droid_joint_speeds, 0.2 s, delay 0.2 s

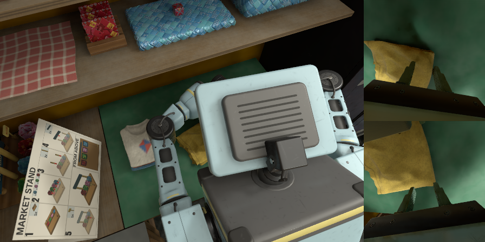R joints 123 29 -97 120 91 -77 77, 398 -57 70, -3 12 -99, 22 -97 -12, 45. L joints 118 1 -90 72 -92 96 84, 525 -26 71, -4 12 -99, 22 -97 -13, 45. Torso joints 366. Base. Camera 19 250 980, 50 -13 -86, -31 -95 -4

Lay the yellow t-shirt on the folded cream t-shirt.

[-0.02, 0.03, 0.00, 0.01, -0.02, 0.03, -0.06, 0.59, 0.01, -0.04, -0.03, -0.06, -0.01, 0.04, 0.00, 0.59, 0.000, 0.000, 0.000, 0.00]
